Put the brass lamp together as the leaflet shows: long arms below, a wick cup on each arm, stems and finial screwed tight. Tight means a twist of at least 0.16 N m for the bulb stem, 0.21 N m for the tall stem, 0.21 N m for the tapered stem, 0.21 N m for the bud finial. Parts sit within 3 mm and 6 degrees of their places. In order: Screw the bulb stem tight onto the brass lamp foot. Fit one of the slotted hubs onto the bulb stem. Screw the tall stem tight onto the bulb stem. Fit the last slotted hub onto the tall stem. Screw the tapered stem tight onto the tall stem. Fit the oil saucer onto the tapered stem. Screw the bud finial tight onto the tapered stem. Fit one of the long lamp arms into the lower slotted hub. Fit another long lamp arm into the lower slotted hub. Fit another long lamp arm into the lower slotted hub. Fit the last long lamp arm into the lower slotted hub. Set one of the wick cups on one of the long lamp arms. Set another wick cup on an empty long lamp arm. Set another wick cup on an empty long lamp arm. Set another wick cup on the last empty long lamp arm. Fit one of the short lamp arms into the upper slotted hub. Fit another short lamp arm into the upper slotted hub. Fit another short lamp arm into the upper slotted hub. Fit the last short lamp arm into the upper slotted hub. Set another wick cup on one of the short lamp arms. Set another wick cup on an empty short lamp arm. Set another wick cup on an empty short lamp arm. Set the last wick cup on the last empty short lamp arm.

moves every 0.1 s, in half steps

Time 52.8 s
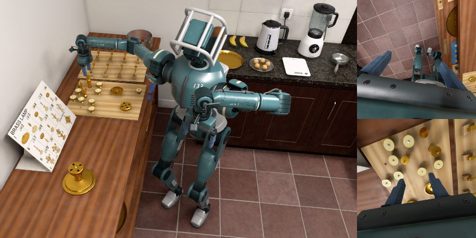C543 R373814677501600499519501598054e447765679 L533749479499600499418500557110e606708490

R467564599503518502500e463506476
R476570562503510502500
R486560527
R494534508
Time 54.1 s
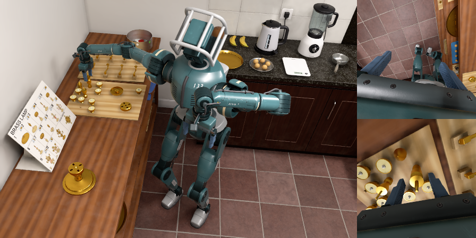C543 R368839692500600500528500596054e440770673 L533749479499600499418500557110e606707490

R500552500
R498532499500500500460
R500516500500500500460
R500508500500500500460
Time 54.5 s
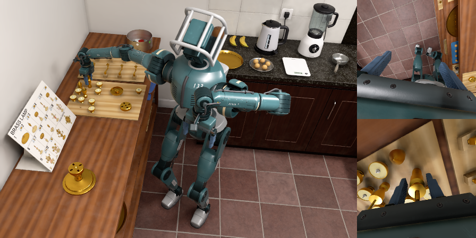C543 R368845692500600500528500596039e438772671 L533749479499600499418500557110e606707490

R500504500500500500460
R500502500500500500465
R500500500
hold
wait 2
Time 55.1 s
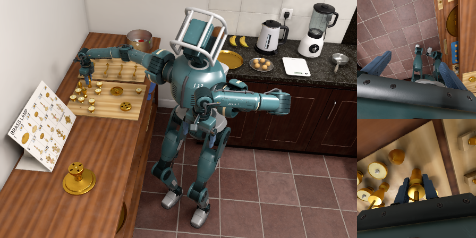C543 R368845692500600500528500596029e438773671 L533749479499600499418500557110e606707490

R500474500e507496508
R501444496500498500500e515486517
R504422473500482500500
R509412443500462500500
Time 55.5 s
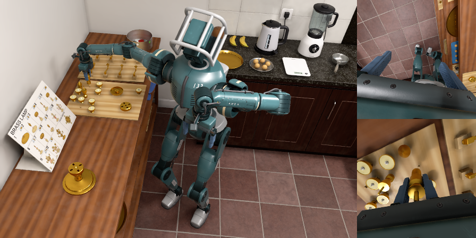C543 R369833688500600500519500598029e441770674 L533749479499600499418500557110e606707490

R513414416500444500500
R516422397498432499500e520486516
R516432384498422499500e508492506
R515440379498418499500e494492498
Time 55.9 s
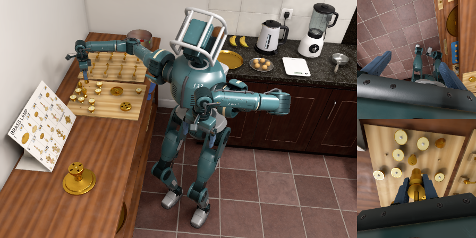C543 R372817666500600500468500595029e446766678 L533749479499600499418500557110e606708490

R516450374498416499500e483488492
R516456372498414499500e471486485
R515464369498412499500e463484478
R514470368498412499500e458488472
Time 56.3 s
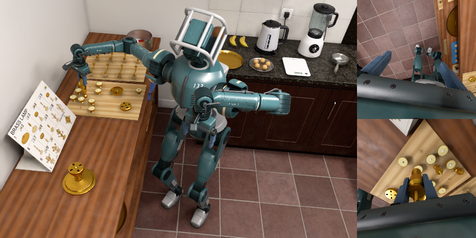C543 R375808639500600500418500557029e441763675 L533749479499600499418500557110e606708490

R513476365500410500500
R512482366500412500500
R514488368498412499500
R514492368498412499500
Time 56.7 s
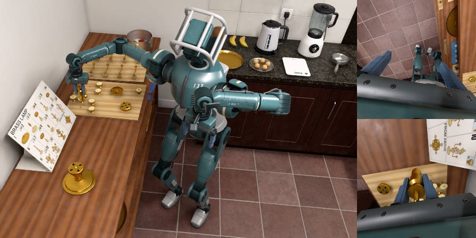C543 R377805610500600500400500494029e430758666 L533749479499600499418500557110e606707490

R515496369498414499500
R515498366498414499500
R514502368497416500500
R515504369497418500500
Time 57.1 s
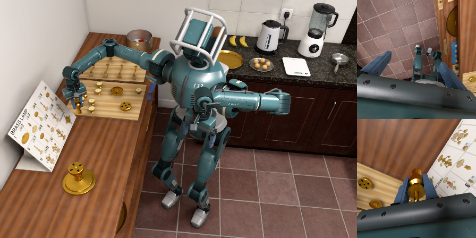C543 R380805581500600500423500436029e418752650 L533749479499600499418500557110e606707490

R515506369499418502500e457474399
R515508369500418500500e464472392
R515508369500420500500e473474389
R518508368497422500500
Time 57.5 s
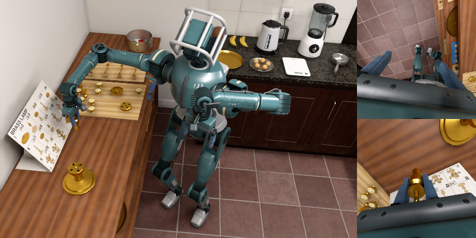C543 R384807553501600501474501403029e410747626 L533749479499600499418500557110e606708490

R517508370497424500500
R517510370499424502500
R518508368499426502500
R520504370499428502500
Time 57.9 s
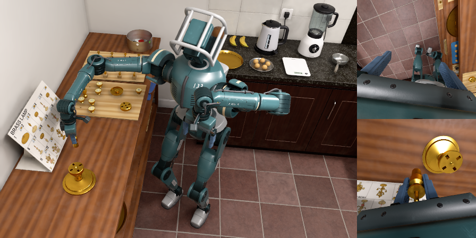C543 R388810525501600500529500404029e409747600 L533749479499600499418500557110e606707490

R520502373497434500500
R517502386500444500500
R512506415499460502500
R507508447499476502500
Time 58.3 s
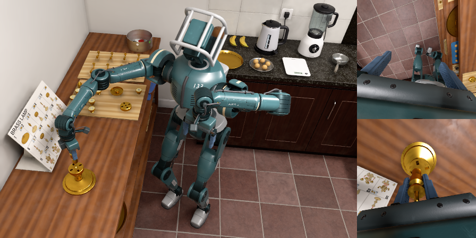C543 R392811503501600500562500422029e418750574 L533749479499600499418500557110e606707490

R500506477499488502500
hold
hold
hold
hold
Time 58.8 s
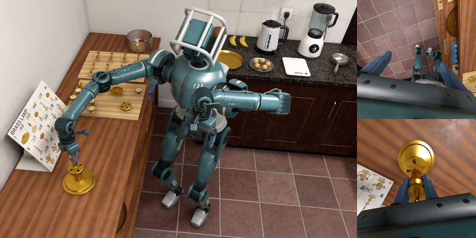C543 R392812501500600500565500424029e420751570 L533749479499600499418500557110e606707490

hold
R499506502
R500516503
R500520503
R500516500499500502500
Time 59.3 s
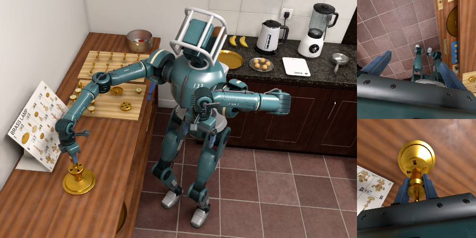C543 R392815502500600500565500424029e420752571 L533749479499600499418500557110e606707490

R501514498
R501514498
R500510500
hold
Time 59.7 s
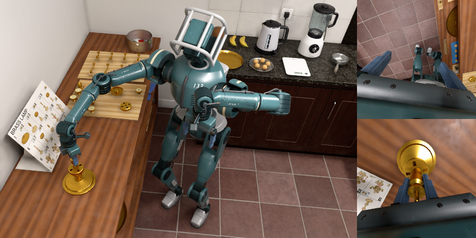C543 R392818501500600500565500424029e420754571 L533749479499600499418500557110e606707490

hold
R500500500500548500500
R500500500500594500500
R500500500500612500500
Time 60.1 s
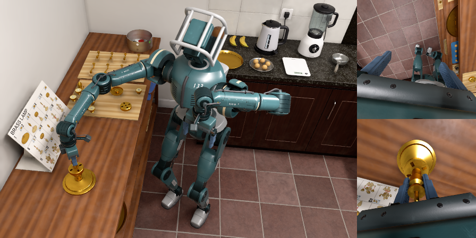C543 R392818501500600500536500407029e420754571 L533749479499600499418500557110e606707490

R499500502500612500500
R499500502500612500500e501492498 Le502500501
R499500502500612500500
R500500500500614500500
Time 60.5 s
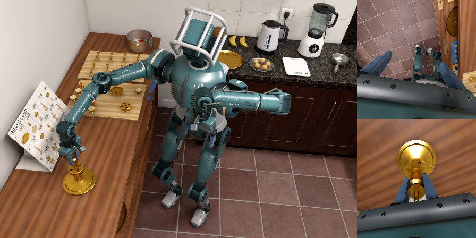C543 R392818502500600500455500410029e420752570 L533749479499600499418500557110e606707490

R500500500500614500500
R500500500500612500500
R500500500501612498500
R500500500501614498500
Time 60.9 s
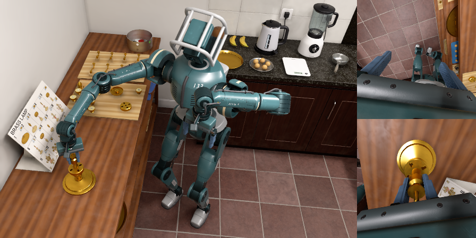C543 R392818502500600500403500474029e421752570 L533749479499600499418500557110e606707490

R500500500500612500500
R500500500500612500500
R500500500501612498500
R500500500501614498500e504494498
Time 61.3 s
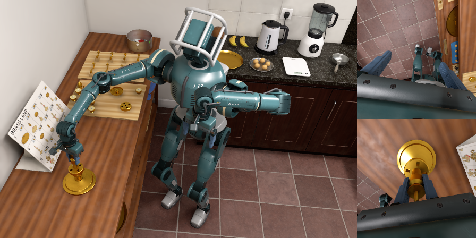C543 R392818502500600500416500554029e421752570 L533749479499600499418500557110e606707490

R500500500500614500500
R500502500500614500500
R500502500500614500500
R500502500500612500500
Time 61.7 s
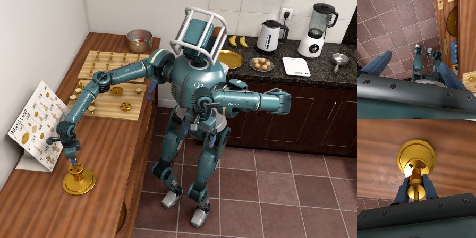C543 R392818501500600500484500599029e421751570 L533749479499600499418500557110e606707490

R500502500501612498500
R500502500501612498500
R500502500500614500500e502488497
R500502500500614500500
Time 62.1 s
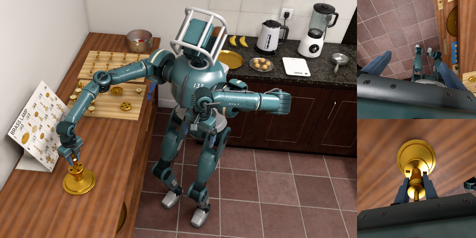C543 R392818501500600500563500578029e421749570 L533749479499600499418500557110e606707490

R500502500500612500500
R499502502500612500500
R499502502501606498500
R500502500501568498500
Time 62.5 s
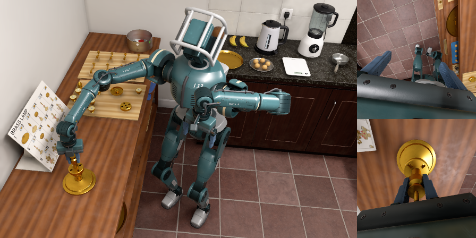C543 R392818501500600500600500508029e421748569 L533749479499600499418500557110e606707490

R500502500500524500513
hold
hold
R500500500
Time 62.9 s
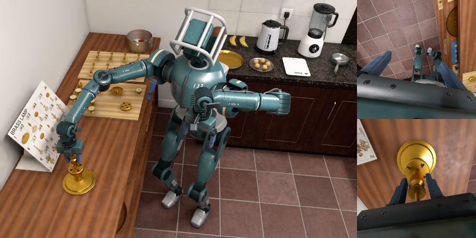C543 R392818501500600499600500497042e421748569 L533749479499600499418500557110e606707490

R500500500500492500500
R500500500500454500500
R500500500500410500500
R500500500500390500500
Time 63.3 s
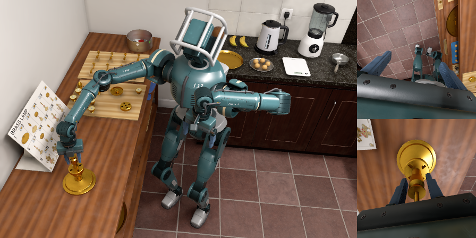C543 R392818501500600500595500530042e421749569 L533749479499600499418500557110e606707490

R500500500500386500500
R500500500500384500500
R500500500500384500500
R500500500500386500500
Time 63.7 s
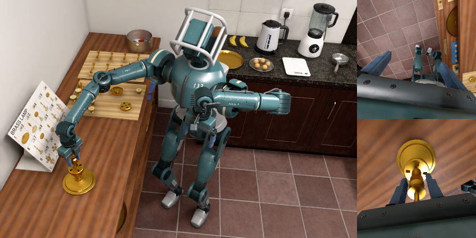C543 R392818501500600500540500592042e421750569 L533749479499600499418500557110e606707490

R500500500500386500500
R500500500500386500500
R500498500500384500500
R500498500498384499500
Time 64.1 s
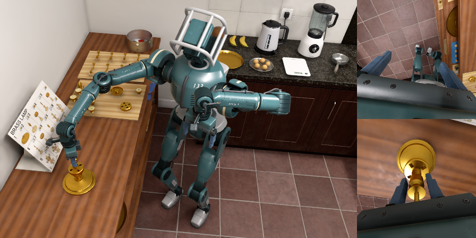C543 R392818501500600501457500590042e421751569 L533749479499600499418500557110e606707490

R500500500498386499500
R500500500499386502500
R500500500499386502500
R500500500500384500500
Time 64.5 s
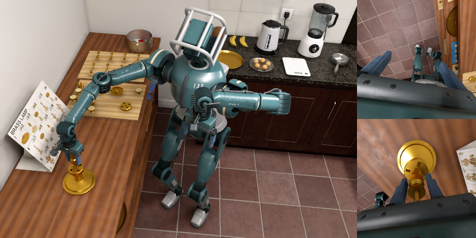C543 R392818501500600500404500528042e420752570 L533749479499600499418500557110e606707490

R500500500500384500500e501498498 Le502500501
R500500500498386499500
R500498500498386499500
R499500502500386500500
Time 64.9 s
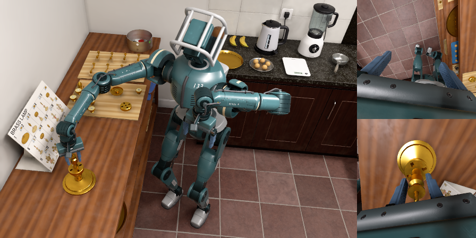C543 R392818501500600500416500445042e420752570 L533749479499600499418500557110e606707490

R500500500500386500500
R500500500500386500500
R500500500500384500500
R500500500500384500500
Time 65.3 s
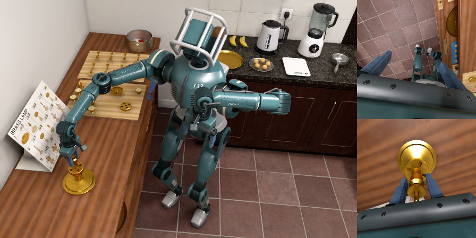C543 R392818502500600500486500401042e420753570 L533749479499600499418500557110e606707490

R500500500500394500500
R500500500500432500500
hold
R500500500500496500500
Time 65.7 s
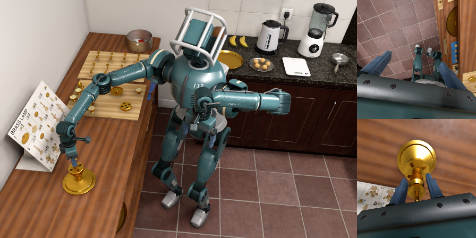C543 R392818502500600500537500407042e420754570 L533749479499600499418500557110e606707490

hold
hold
hold
R500500500500502500481
hold
